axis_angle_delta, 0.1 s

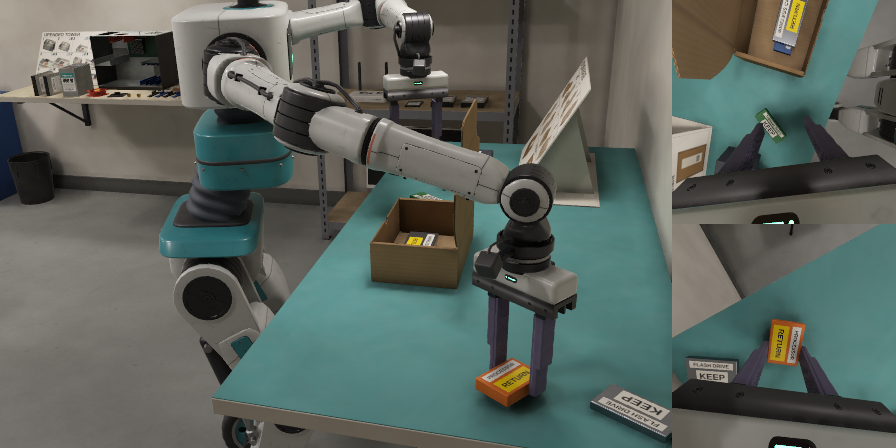R 439 -656 827, 0 0 -100, -58 82 0, 55. L 401 9 949, 0 0 -100, -100 -9 0, 75. Base. Camera 188 -1443 1379, 2 93 -38, 100 -4 -5

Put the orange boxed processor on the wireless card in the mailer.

right position: 0.0 0.0 4.2; rotation: -0.78 0.53 -0.32 0.1; gripper: 5.1
left position: 0.0 0.0 0.0
base: 0.0 0.0 0.0
